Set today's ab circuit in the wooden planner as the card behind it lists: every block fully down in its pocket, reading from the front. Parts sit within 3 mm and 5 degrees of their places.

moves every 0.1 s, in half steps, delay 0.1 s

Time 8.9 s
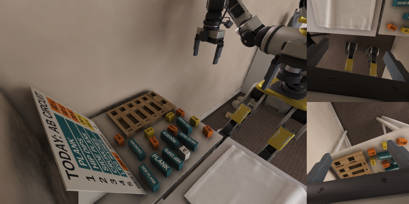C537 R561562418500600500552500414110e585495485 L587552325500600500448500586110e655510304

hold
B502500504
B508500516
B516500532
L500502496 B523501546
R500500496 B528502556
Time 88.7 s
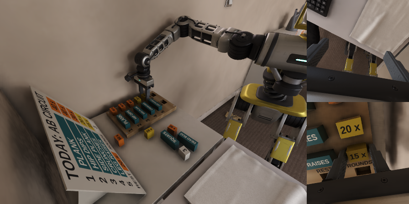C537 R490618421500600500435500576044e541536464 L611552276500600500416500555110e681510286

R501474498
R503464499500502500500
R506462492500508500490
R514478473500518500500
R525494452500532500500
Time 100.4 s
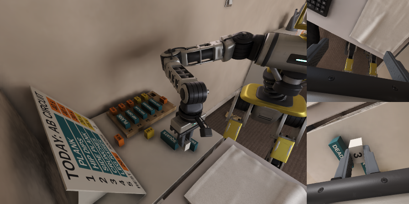C537 R529607341500600499417500444023e521557415 L611552276500600500416500555110e681510286

R466494616501496498500
R463500624501496498500
R460500625502496501500
R463500624502496501500
R463500624500496500500
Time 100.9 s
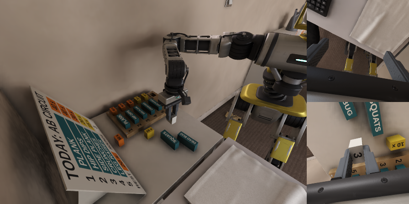C537 R519605373500600500419500441023e529546448 L611552276500600500416500555110e681510286

R462500625500496500500
R462500625501496498500e567452580
R461500623502496501500
R461504623502496501500
R463516619
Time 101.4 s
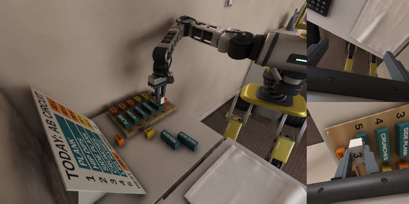C537 R508606408500600500422500438023e547533469 L611552276500600500416500555110e681510286

R467530610500496500500
R476534584
R483528554
R491516526502498501500e503506503
R499506508
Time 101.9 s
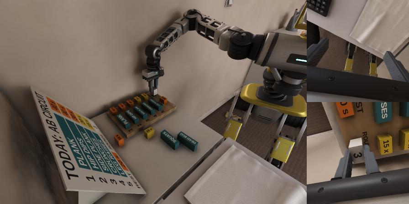C537 R501613431500600499423500436023e553530473 L611552276500600500416500555110e681510286

hold
R500500500
hold
R500502500
R500506500
R498510499
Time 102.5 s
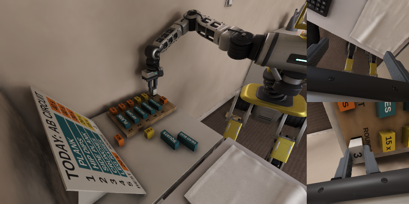C537 R501613431500600500423500436023e553530473 L611552276500600500416500555110e681510286

R498512499501500498500
R500510500
R500510500
R500512500
R500512500
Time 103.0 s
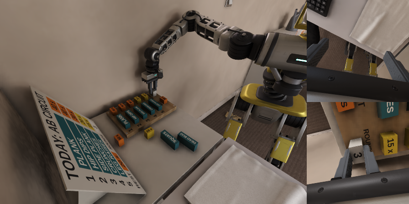C537 R501616431501600500423501436023e551531472 L611552276500600500416500555110e681510286

R500510500
R500508500
hold
hold
R500504500500500500510
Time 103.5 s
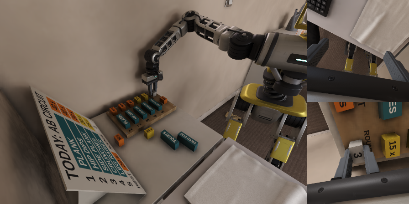C537 R501618431501600500423501436023e551531472 L611552276500600500416500555110e681510286

R500504500500500500509
R500502500
hold
R500494500
R500484500
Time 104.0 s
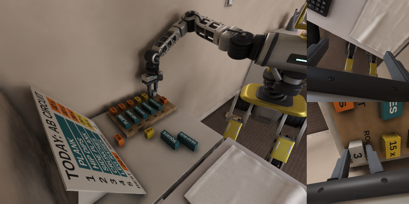C537 R501618431501600500423501436032e551531472 L611552276500600500416500555110e681510286

R503464497
R510440493
R519422487500500500538e529488517
R536414472e528488515
R550418461e526486511
